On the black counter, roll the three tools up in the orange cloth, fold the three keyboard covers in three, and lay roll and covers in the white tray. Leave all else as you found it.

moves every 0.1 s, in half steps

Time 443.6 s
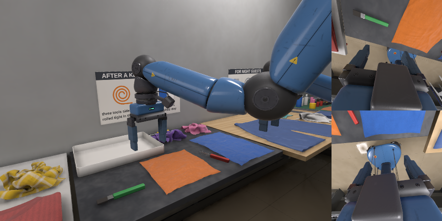C512 R604559420500600500580500560094e669524379 L485556380500600500580500559094e550514336

hold
B501501500
B504504499
B509508498
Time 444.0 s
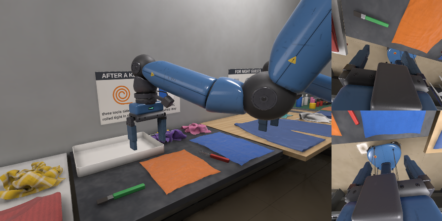C512 R603559420500600500580500559094e668524379 L484555380500600500581500559094e549514337

B514513497
L495504501 B518517496
B521520495
B524523494
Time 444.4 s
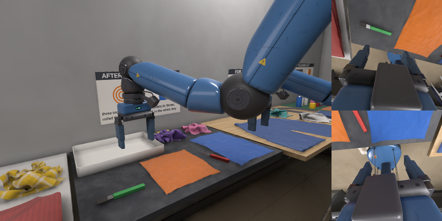C512 R593559423500600500581500558094e658524381 L473556385500600500581500558094e539514340

B528526494
B530529493
B532531492
B534533492
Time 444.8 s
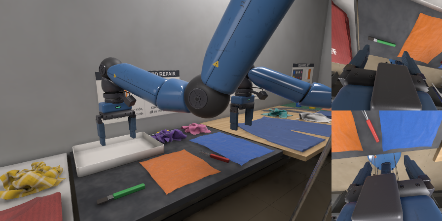C512 R576559427500600500583500556094e641524383 L456555392500600500583500556094e521514345

B536534492
B537534492
B537534492
B537535491
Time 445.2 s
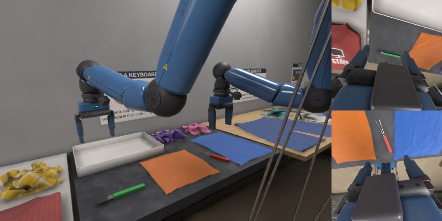C512 R556559433500600500584500554094e621524388 L435556401500600500584500554094e500514352

B536534491
B535533492
B533531493
B531529493
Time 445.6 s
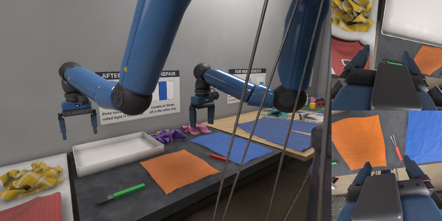C512 R538559439500600500585500552094e601524392 L416556410500600500585500552094e479514360

B528527493
B525524494
B521520495
B518517496
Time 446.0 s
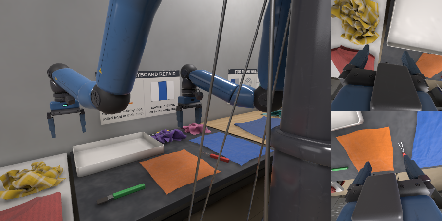C512 R525559443500600500586500551094e587524396 L403556416500600500586500551094e464514365

B514513497
B510509498
B505505499
hold
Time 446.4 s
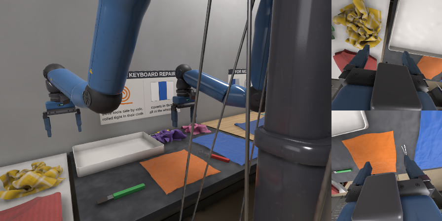C512 R521559445500600500586500550094e581524397 L398556419500600500587500550094e458514368

hold
R501498505502496501460 L506496497500504500460
R497496517503492499460 L510498499500508500460
R489494531503484499460 L514502499502516501460
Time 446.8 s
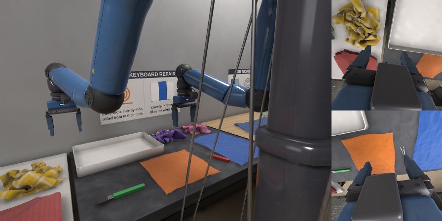C512 R521559447500600501584499554094e580524398 L401555418500600500589500546079e459515367

R486494545504476498500 L520502498501524503460
R484492555506470497460 L528500496499528502469
R483488562507468500460 L534498494499532502500
R483488564507466500467 L535498495501534503500
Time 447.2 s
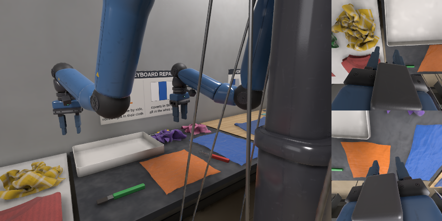C512 R517557460500600505569496572041e573523404 L407556417498600500597502525041e464517365

R483488564508466498500 L535500492501534503500
R482488563508466498500 L535500492502534501500
R480490562508466498500 L534500494500532500500
R480490562508466498500 L533500496499532502500
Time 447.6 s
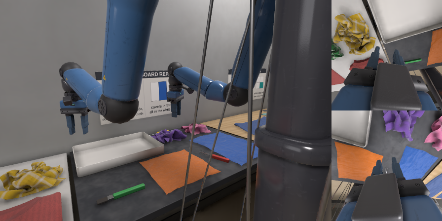C512 R513555474500599511548490587030e566521412 L414556416497600501600503499041e469520361

R481488565508466498500 L533500496501534503500
R481488565508466498500 L534500494501534503500
R482488563507466500500 L534500494501534503500
R483488562507464500500 L535498495500534500500
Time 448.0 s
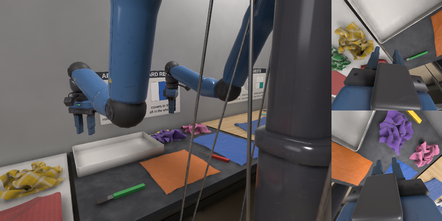C512 R508552488497599516523485596030e561518420 L422556414496600503596505473041e475522357

R482488563508464498500 L535498495500532500500
R480490562508466498500 L534500494501532503500
R480490562508466498500 L534500494501534503500
R480488562508466498500 L534500494499534502500
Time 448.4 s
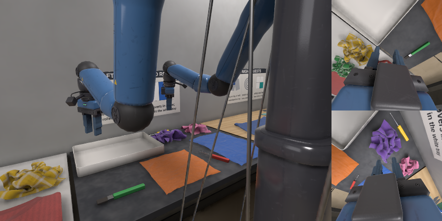C512 R504550503495598520496479598030e556513429 L429555413495600504586507449041e480523353

R480488562507466500500 L534500494500534500500
R479488564507466500500 L535500495502534501500
R481488565508466498500 L535500495501532503500
R480488562508466498500 L534500494501532503500
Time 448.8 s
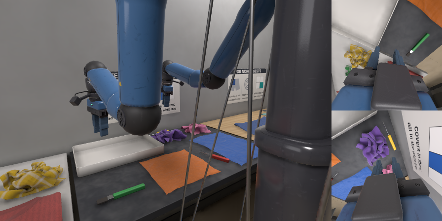C512 R499548517490597523470475592030e552507438 L437555412495600506570508429041e484524349

R481488561508466498500 L533498496502532501500
R482488554505470499500 L531500495500530500500
R486490545505474499500 L525500496499526502500
R490492533504482500500 L518500497500518500500
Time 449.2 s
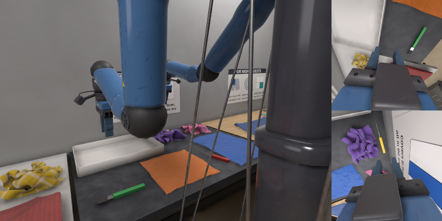C512 R496546528486596525450471582030e548499447 L443555411495600507553509416041e487524345

R493496519503490499500 L513498498500510500500
R497498510503494499500 L505500499500504500500
R499498502 L501500498
hold
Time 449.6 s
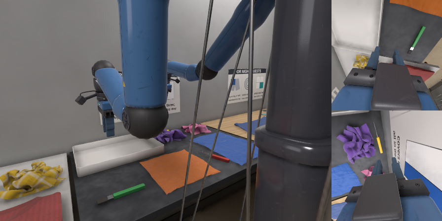C512 R495545530485596525447471580030e548497449 L444555411495600507550509414041e488524344

hold
L500500500
R501508498e501508498 L500508500e500508500
R501522498e500522500 L500520500e500522500
R500534500e500536500 L500534500e501536498
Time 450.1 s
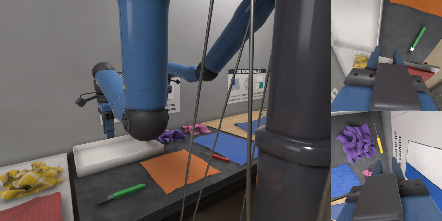C512 R495548530485596525447471580030e548500449 L444558411495600507550509414041e488526344

R500544500e500542500 L500546500e501542498
R500550500e500542500 L500552500e502542497
R500546500e500540500 L500544500e501540498
R500542500e500540500 L500540500e501540498
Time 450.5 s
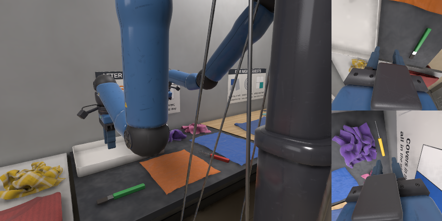C512 R495558530485596525447471580030e548509449 L444569411496600507550509414041e488536343

R500538500e500540500 L500538500e501540498
R500536500e500540500 L501538498e500540500
R500536500e500540500 L500538500e500540500
R500540500e500540500 L500538500e500540500
